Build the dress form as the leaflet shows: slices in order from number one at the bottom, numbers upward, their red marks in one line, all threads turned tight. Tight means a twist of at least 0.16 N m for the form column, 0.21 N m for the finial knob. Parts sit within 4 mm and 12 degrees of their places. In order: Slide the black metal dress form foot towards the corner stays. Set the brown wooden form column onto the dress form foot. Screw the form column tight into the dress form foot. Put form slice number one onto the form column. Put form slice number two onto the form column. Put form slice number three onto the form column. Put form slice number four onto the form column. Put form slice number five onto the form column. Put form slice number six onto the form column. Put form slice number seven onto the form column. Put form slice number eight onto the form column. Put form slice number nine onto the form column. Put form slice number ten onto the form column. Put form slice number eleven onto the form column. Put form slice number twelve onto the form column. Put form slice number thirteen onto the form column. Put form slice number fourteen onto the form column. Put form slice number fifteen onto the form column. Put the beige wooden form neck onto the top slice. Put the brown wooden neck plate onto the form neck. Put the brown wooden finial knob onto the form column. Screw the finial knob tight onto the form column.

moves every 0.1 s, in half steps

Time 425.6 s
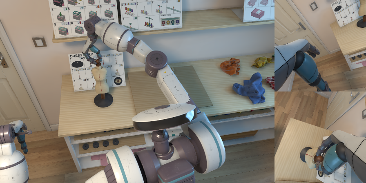C547 R437739542545589492412546515020t522537653i534577654m509578655e528701488 L355763409500600500538500407119t522514652i530370654m506370654e384791311

R503500505500554500500i499495499m500494498
R504500508502574501500e528484510
R506500508502590501500t501512497m500493497
R508500507501600503500t501513496i499494498e537472510
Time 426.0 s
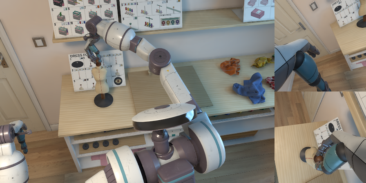C547 R437739543535589469434546559019t521537653i534576655m509577655e533698490 L355763409500600500538500407119t522514652i530370654m506370654e384791311

R511500506501604503500t501513496m500492497e535470508
R512500502500604500500e534470501
R512500502500604500500e523474499
R511500499500606500500e520476496
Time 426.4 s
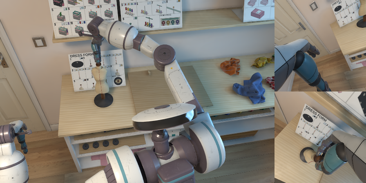C547 R438739543503589454493546588019t522537653i534576654m509577655e539692490 L355763409500600500538500407119t522514652i530370654m506370654e384791311

R510500495502606501500e515474494
R511500493500604500500e507476492
R509500492500604500500e501480490
R508500490500604500500e493482489
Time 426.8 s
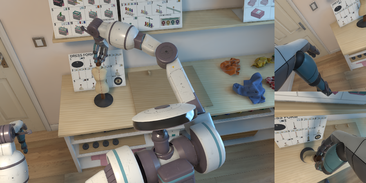C547 R438739543470589465556546569019t522538653i534577655m509577655e541688489 L355763409500600500538500407119t522514652i530370654m506370654e384791311

R506498489501604498500e484486486
R504498487499604497500e475492485
R503500486498604499500e473494487
R500498487500598500500e475498487
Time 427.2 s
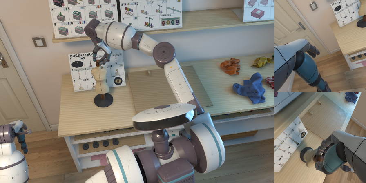C547 R439739542455589491587546519019t522537653i534577655m509577655e538685486 L355763409500600500538500407119t522514652i530370654m506370654e384791311

R499498491500562500500e480498491
R499500496498524499500e489502496
hold
hold
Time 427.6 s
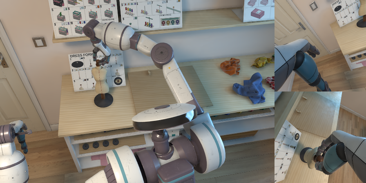C547 R439739542454589504589546493019t522537653i534576654m509577655e536685485 L355763409500600500538500407119t522514652i530370654m506370654e384791311

R498498499500496500500t499510498i499495499m500494498
R499498502500492500500t500503499i500498499m500498499
R499498502500486500500t500499500i500501500m500501500
R499498504500476500500
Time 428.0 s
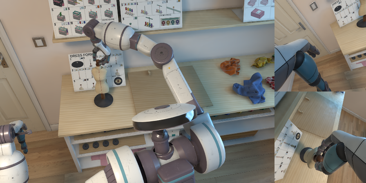C547 R438739542454589500589546500022t523536653i534578655m509578655e536686485 L355763409500600500538500407119t522514652i530370654m506370654e384791311

R498500506500454500500t500499500m500501500
R497500508500430500500t500499500i499500500m500501500e516502508
R497500509500408500500t500497500i500502500m500503500e520502509
R495500509500396500500t499494500i500507499m500508499e520504509
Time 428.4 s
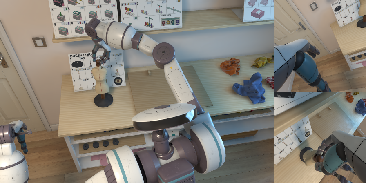C547 R438739543459589480580546538025t523535653i534580655m509580655e538686487 L355763409500600500538500407119t522514652i530370654m506370654e384791311

R493502508502392501500i500508499m500508499e519510513
R491500508502390501500i500505500m500504500e513514513
R490500505499390502500i500501500e507518511
R489500502499390502500m500499500e501522511
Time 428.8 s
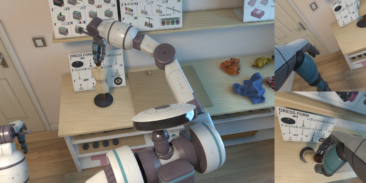C547 R438739543490589455520546587036t522530653i534586654m509587655e539689489 L355763409500600500538500407119t522514652i530370654m506370654e384791311

R488502498499390502500i500499500e497526509
R489502496499392502500e489526507
R491502495500392500500e484526503
R491500495500390500500e477526499
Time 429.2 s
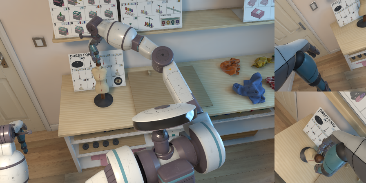C547 R437739542526589462452546574036t522530653i534586654m509586654e536695490 L355763409500600500538500407119t522514652i530370654m506370654e384791311

R492500493499390502500e475524498
R494502492497390501500e470524494
R497502491498390499500
R499500491500398500500
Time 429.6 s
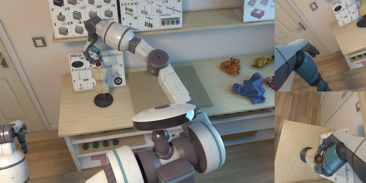C547 R437739542545589491413546517036t522530653i534586654m509586654e530700489 L355763409500600500538500407119t522514652i530370654m506370654e384791311

R500500494500436500500
R503500499500476500500
hold
hold
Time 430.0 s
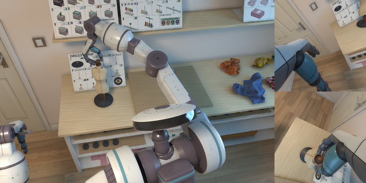C547 R437739542545589501411545500036t522530653i534586654m509586654e529701489 L355763409500600500538500407119t522514652i530370654m506370654e385791311

R499500502498500499500t500501500i500499500m500498500
R499500504t500504500i500496500m500495500
Ri500496500
R499500502501502498500t500504500i500496500m500495500
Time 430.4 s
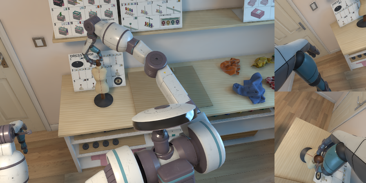C547 R437739542546589500411545499029t522533653i534583654m509582654e527702488 L355763409500600500538500407119t522514652i530370654m506370654e385791311

R502500501501504498500t500503500i500496500m500495500
R500498500500504500500t499503500i500496500m500495500
R500500500500504500500t499503500i500495500m500495500
R500500500500504500500t500503500i500495500m500500499
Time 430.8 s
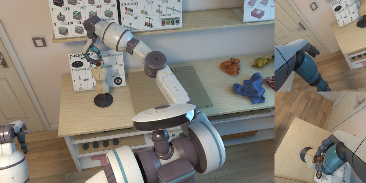C547 R437739542546589499411546502022t521536653i534578655m509578655e527702488 L355763409500600500538500407119t522514652i530370654m506370654e385791311

R500500500500504500500t500499500i500495500m500501499
R502500501500506500500t500503500i499500500m500497499
R502500501500508500500t501506499i499499499m500494499
R501500503500512500500t501508498
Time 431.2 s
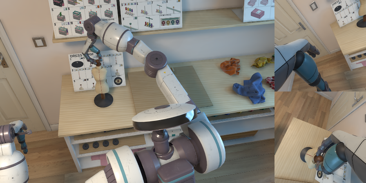C547 R437739542546589497411546505021t521536653i534577655m509578655e527702488 L355763409500600500538500407119t522514652i530370654m506370654e385791311

R501500503500522500500i499497499
R503500503500534500500e516488503
R503500505502554501500
R504500506502574501500t500508498i500496499m499494498
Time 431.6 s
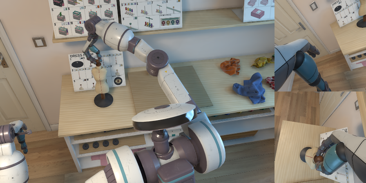C547 R437739543543589483418546533021t521536653i533577655m509578655e530700489 L355763409500600500538500407119t522514652i530370654m506370654e384791311

R508500507500588500500t501509498e533482509
R508500507499594502500e533474507
R509500505501596503500
R511498504502598501500
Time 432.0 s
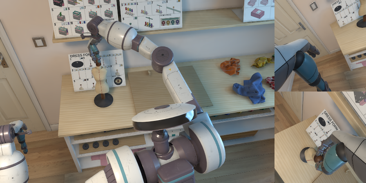C547 R437739543522589460457546578020t521537653i534577655m509578655e536696490 L355763409500600500538500407119t522514652i530370654m506370654e384791311

R510498501500598500500e523474499
R511500499500596500500e520472496
R509500497502596501500e516472495
R510498495501596498500e510478491
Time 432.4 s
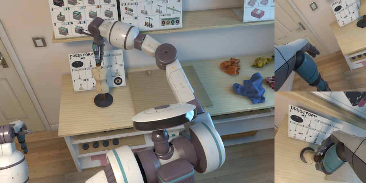C547 R438739543490589455518546587019t521538653i534577655m509578655e541690490 L355763409500600500538500407119t522514652i530370654m506370654e384791311

R510498495501598498500e501480490
R507500492500598500500e494482492
R506498489500596500500e491484489
R505498491501596498500i498494498e484488486
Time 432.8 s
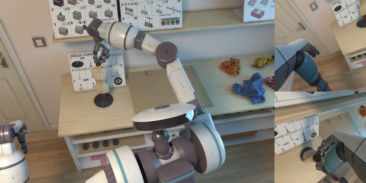C547 R439739542463589472570546555019t520538653i535578655m509576654e541686488 L355763409500600500538500407119t522514652i530370654m506370654e384791311

R503498491499596497500e475492485
R501498490498594499500e475494487
R499500491500580500500e479496489
R497500495501562498500
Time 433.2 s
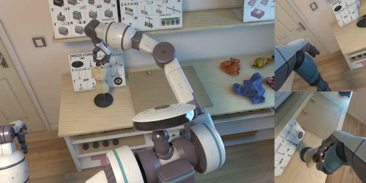C547 R439739542453588499588547503018t519538652i534578655m508574654e538685486 L355763409500600500538500407119t522514652i530370654m506370654e384791311

R497500497499534497500
Rt505507499i499493498m500498500
hold
R499500502500500500500
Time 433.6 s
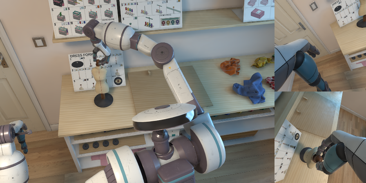C547 R439739541454589503589546494018t519538653i534578655m509574654e536685485 L355763409500600500538500407119t522514652i530370654m506370654e384791311

hold
hold
R499502504500498500500t504505499i499494498m500499499
R498502506500494500500t501502500i500498500
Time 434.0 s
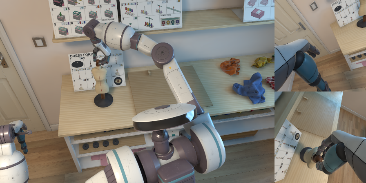C547 R439739542454589503588546495018t519538653i534579655m508574654e536685486 L355763409500600500538500407119t522514652i530370654m506370654e384791311

R497502508500488500500t500499500i500501500m500501500
R497502508501478498500
R497502508501454498500t500499500
R497502509500430500500t500499500i500501500m500501500e513500506
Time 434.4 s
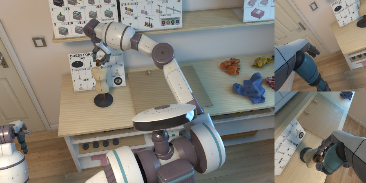C547 R438739542455589491587546517021t519537653i534580655m508577655e537686486 L355763409500600500538500407119t522514652i530370654m506370654e384791311

R496500511500410500500t500497500i500503500m500502500e516502508
R494498511500398500500t501492500i500506500m500508500e518508510
R493500508500394500500m501510499e515512513
R492502506499394502500t502496500m501509499e515514513
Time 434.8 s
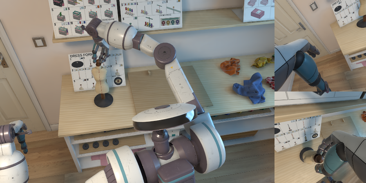C547 R438739543473589463553546571036t520530653i534586655m509586654e539688488 L355763409500600500538500407119t522514652i530370654m506370654e384791311

R491502503499392502500t501500500m500503499e507516511
R489500502501392503500i499500499m500499500e501518511
R487500500501394503500e495522509
R490500499499400502500e489524507
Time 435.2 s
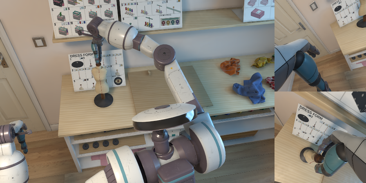C547 R437739543506589454488546588036t521530653i533586654m509586654e539692490 L355763409500600500538500407119t522514652i530370654m506370654e384791311

R494502498500436500500
hold
hold
R502498501499500502500t501500500
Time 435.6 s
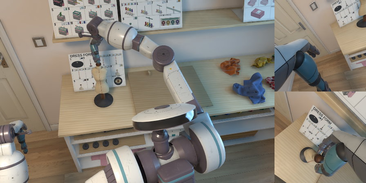C547 R437739543515589457471546584035t521530653i533586654m509586654e538694490 L355763409500600500538500407119t522514652i530370654m506370654e384791311

hold
R500500500
Rt500501500m500499500
R500500500t500504500i500497500m500496500
R504500501
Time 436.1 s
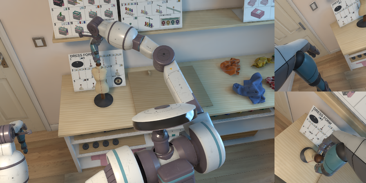C547 R437739543515589456471546584035t522531653i533586654m509585654e538694490 L355763409500600500538500407119t522514652i530370654m506370654e384791311

Rt500504500i500497500m500496500
R502500501500502500500t500503500i500497500m500496500
Rt500503500i500497500m500496500
R500500500501504498500t500503500i500497500m500496500
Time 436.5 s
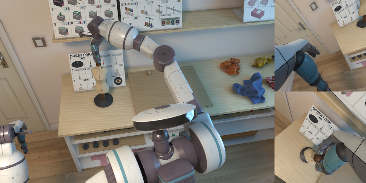C547 R438739543514589456471546584025t522535653i533582654m509580654e538694491 L355763409500600500538500407119t522514652i530370654m506370654e384791311

Rt500503500i500496500m500496500
R500500500500504500500t500498500m500501500
R500500500500506500500t500501500i500501500m500499500
R501500498500506500500t500505499i500500499m500498499
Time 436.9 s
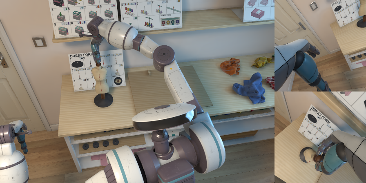C547 R438739543513589456475546585023t522536653i534579654m509579655e538694490 L355763409500600500538500407119t522514652i530370654m506370654e384791311

R501500498500506500500t500507498i500499499m500496498
R502500501500510500500i500498500
R502500501500522500500i500497500
R504500499500536500500t501505499
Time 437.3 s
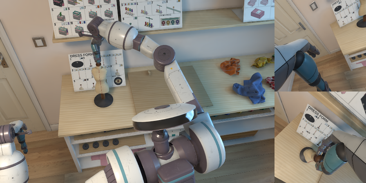C547 R438739543509589455482546587021t521538652i534579654m509579654e539693490 L355763409500600500538500407119t522514652i530370654m506370654e384791311

R506498500500556500500e508484496
R507498498500574500500i499498499m500496499
R508498496502590501500t502506499e509476492
R508500494502602501500t502507499i499496499
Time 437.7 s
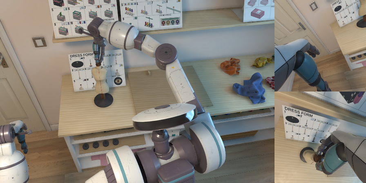C547 R438739543486589456527546585020t520538652i534579654m509578654e541690490 L355763409500600500538500407119t522514652i530370654m506370654e384791311

R507500492500608500500t503508499m499495499e491480489
R505500491498612499500i499495499e482482484
R503500491499612497500e474488483
R501500490499610497500e472494484
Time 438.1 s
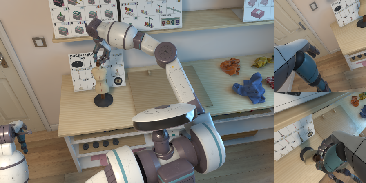C547 R439739542458588480579547539019t520539653i534580655m508576654e540686487 L355763409500600500538500407119t522514652i530370654m506370654e384791311

R499502491501592498500e473498487
R498502493501568498500e478500490
R499502497499538497500
R498502499
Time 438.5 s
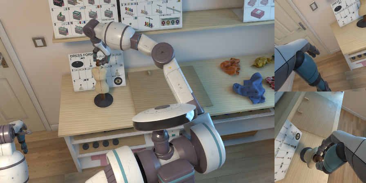C547 R439739542454589503589546495018t520539653i534580655m508575654e536685485 L355763409500600500538500407119t522514652i530370654m506370654e384791311

hold
Rt505507498i499494498m500499499
Rt504506499i499495499m500499500
R499504502500498500500t501502500i500498500
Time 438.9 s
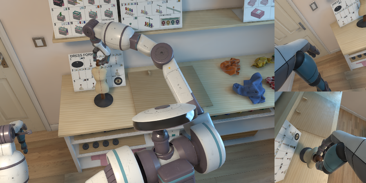C547 R439739541455589503589546494018t520539653i534580655m508575654e536685485 L355763409500600500538500407119t522514652i530370654m506370654e385791311

R499502502501494498500t499500500i500501500m500500501
R497502501499488496500t500499500m500501500
R497504503500482494500i500501500m500502500
R496502505501466490500t500499500i500501500
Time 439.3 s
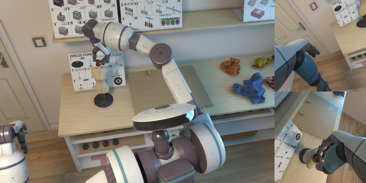C547 R439739542457590499590543504022t520537653i534581655m508576654e534686485 L355763409500600500538500407119t522514652i530370654m506370654e385791311

R496500505501450485500t500498500i500503500m500503500
R495498503504434480500t501493500i500506500m500509500
R493500502510422478500i500504500m500510500
R493498502514416477500m501507500
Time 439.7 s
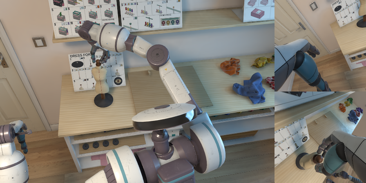C547 R438739542475596485582529550035t520531653i534586655m508586654e530686483 L355763409500600500538500407119t522514652i530370654m506370654e384791311

R494498500518414479500i500499500m501502500
R494498498520414484500t501500500
R497498497522414486500m500499500
R499498497524414491500
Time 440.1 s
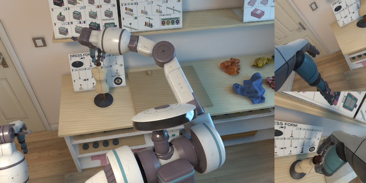C547 R438739542495599489545512588035t521530653i534585655m509586654e537682484 L355763409500600500538500407119t522514652i530370654m506370654e384791311

R499498496525418496500e587488529
R499498496517446499500
R501500498506478500500
hold
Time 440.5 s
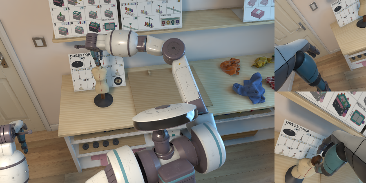C547 R439739542501600500507500600035t521530653i534585655m509586654e549680488 L356762409500600500538500407119t522514652i530370654m506370654e384791311

R496502499499500502500
Rt500501500i500498500
R500500500499502502500t500504500i500494500m500496500
R501502498499504502500t500505500
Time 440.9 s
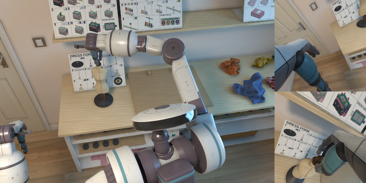C547 R438739542500600500508500600032t521532653i534583655m509585654e549680488 L355763409500600500538500407119t522514652i530370654m506370654e384791311

R499502497500506500500i500494500m500496500
R498502499500506500500t500504500i500494500m500496500
R498500499500506500500t500503500i500499499m500496500
Rt500504500i499500499m500496500
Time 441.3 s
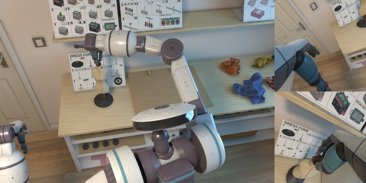C547 R438739542499600500512500599022t521537653i534578655m509579654e548680488 L355763409500600500538500407119t522514652i530370654m506370654e384791311

R500500500500504500500t500504500m500499500
R500500500500506500500t500503499i499496499m500498499
R501500498500510500500t501514496i499490498m499493497
R501500498500514500500t503525491i498485496m499488495
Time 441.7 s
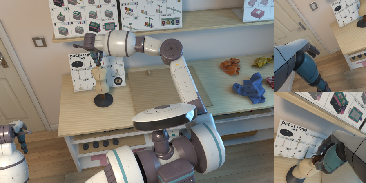C547 R438739542499600500517500599019t521539653i534578654m509579654e547681487 L355763409500600500538500407119t522514652i530370654m506370654e384791311

R500500500500520500500t503526491i498485496m499488495
R501500498501528498500t503523492i498486496m500490496
R501500498501534498500t503519494i498489497m500492497
R499500497500536500500t504520493i498488496m500491497
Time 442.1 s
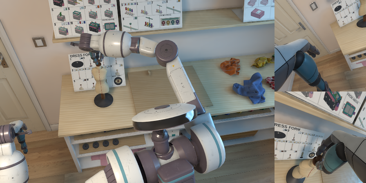C547 R438739542499600500538500593017t519540652i534576655m509577654e541681485 L355763409500600500538500407119t522514652i530370654m506370654e384791311

R499500497500536500500t505523492i497487496m499490496
R501500498500536500500t506526491i497486495m499487495
R501500498501538498500t507527490i497485495
R501500496499538497500e454530491
